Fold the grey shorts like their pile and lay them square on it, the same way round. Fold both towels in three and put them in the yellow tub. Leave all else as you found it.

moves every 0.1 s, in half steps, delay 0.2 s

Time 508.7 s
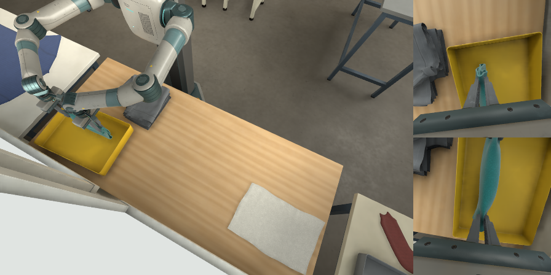C567 R306767402500600499459499409012e281692486 L354767380499600500458499409014e439685389

hold
hold
hold
R502498504
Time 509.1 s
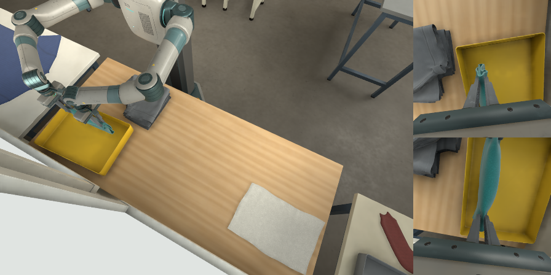C567 R307764406500600500459500409012e280691487 L356764383499600500458500409014e441684389

hold
hold
hold
hold
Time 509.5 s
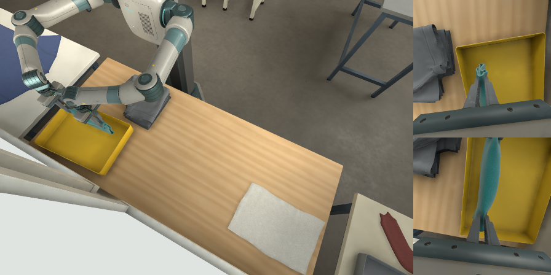C567 R307764406500600500459500409012e280691487 L356764384500600500458500409014e441684389

hold
R501500502 L503500501
R502508504 L502510504
R503520505e505510493 L503522505
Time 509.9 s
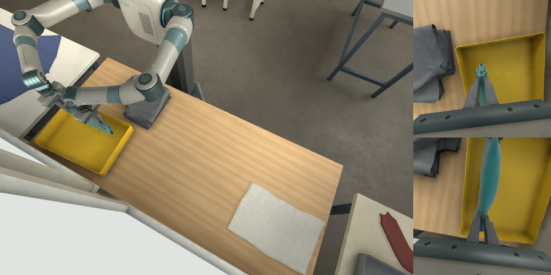C567 R307764406500600500459500409012e280691487 L356764383500600500458500409014e441684389

R506530506e504514495 L504530507
R505532504e504512495 L505532504
R500530496e509518491 L500528496
R494526485 L496526484
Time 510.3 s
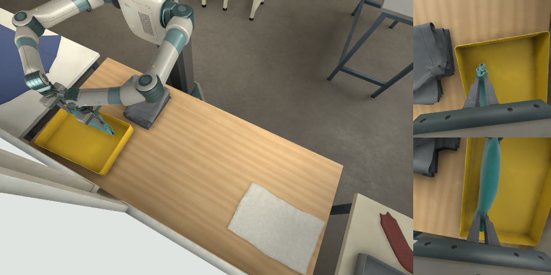C567 R308769406500600500459500409012e280693487 L356769384500600500458500409014e440687389

R489526476 L491526475
R489526472 L489528472
R489526472 L489526472
R487524473 L489524472
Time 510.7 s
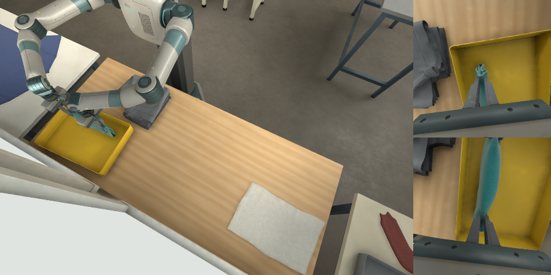C567 R306774403500600500459500409012e282696484 L354774381500600501458501409014e438691389

R486524471 L488524470
R485524469 L485524469
R485526467 L484524466
R485526465 L485526465e460518515
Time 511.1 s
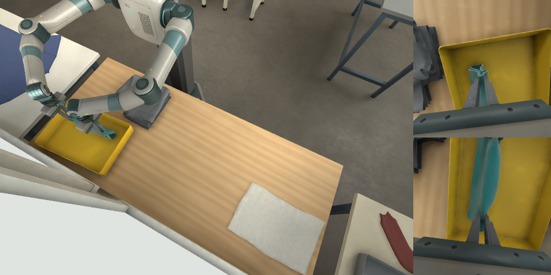C567 R303779397501600500459500409012e285699481 L351779375500600501458501409014e435694391

R485526465 L486526466
R485524465 L486524466
R485524467 L486524466
R484524466 L485524465
